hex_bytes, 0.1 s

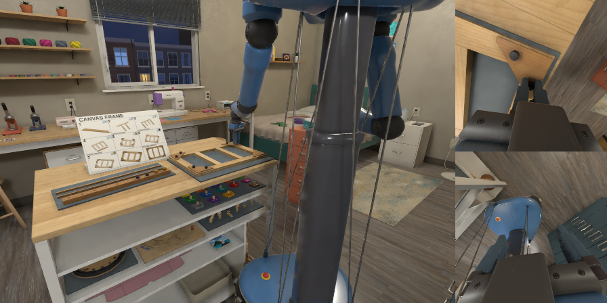R 523 357 1161, 0 100 0, 99 0 11, 94. L 53 424 1495, 0 100 1, 67 -1 74, 13. Base. Camera 472, 0 31 95, 100 1 0

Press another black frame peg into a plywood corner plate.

8008008008008008000147FB7F8818800800800FEF800800800
